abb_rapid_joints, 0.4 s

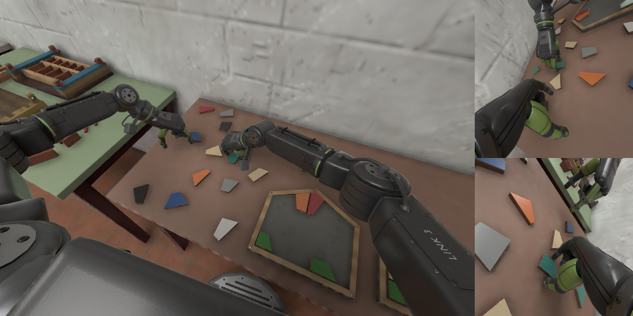R joints 69 -8 -93 49 81 -37 -34, 537 182 19, 25 -2 -97, 9 100 1, 27, tips 14 18 124, 14 76 126, 7 43 74, -10 40 66, -22 39 59. L joints 58 69 -70 82 113 -57 -62, 482 377 80, 0 0 -100, -50 87 0, 54, tips 15 0 125, 15 -94 125, 6 -43 74, -10 -40 66, -22 -39 59. Torso joints 463. Base. Camera 95 27 605, 58 19 -79, 31 -95 0
T_ROB_R: MoveAbsJ [68.7,-7.7,-92.8,49.3,81.2,-37.2,-34.5], vmax, fine, tool0;
T_ROB_R: g_MoveTo 27.0;
T_ROB_R: Set_thumb [14.4,17.6,124.3];
T_ROB_R: Set_index [14.5,75.8,125.5];
T_ROB_R: Set_middle [6.6,43.4,74.3];
T_ROB_R: Set_ring [-10.0,40.4,65.8];
T_ROB_R: Set_little [-21.7,38.9,59.4];
T_ROB_L: MoveAbsJ [57.9,69.1,-69.5,81.5,113.0,-56.6,-61.6], vmax, fine, tool0;
T_ROB_L: g_MoveTo 54.1;
T_ROB_L: Set_thumb [15.4,0.2,124.6];
T_ROB_L: Set_index [15.2,-94.4,125.3];
T_ROB_L: Set_middle [6.4,-43.4,73.9];
T_ROB_L: Set_ring [-9.6,-39.9,66.0];
T_ROB_L: Set_little [-21.5,-38.6,59.2];
Set_torso [463.2];
Set_base [0.0,0.0,0.0];

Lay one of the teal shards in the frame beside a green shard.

T_ROB_R: MoveAbsJ [68.3,-7.9,-92.7,48.6,81.4,-37.0,-35.2], vmax, fine, tool0;
T_ROB_R: g_MoveTo 26.8;
T_ROB_R: Set_thumb [14.5,17.7,124.3];
T_ROB_R: Set_middle [6.6,43.5,74.5];
T_ROB_R: Set_ring [-10.0,40.4,65.1];
T_ROB_R: Set_little [-21.5,39.0,59.5];
T_ROB_L: g_MoveTo 54.4;
T_ROB_L: Set_thumb [15.5,-0.4,124.6];
T_ROB_L: Set_index [15.3,-94.6,125.3];
T_ROB_L: Set_middle [6.4,-43.3,74.0];
T_ROB_L: Set_ring [-9.6,-39.9,66.1];
T_ROB_L: Set_little [-21.3,-38.6,59.3];
Set_base [0.1,0.0,0.0];
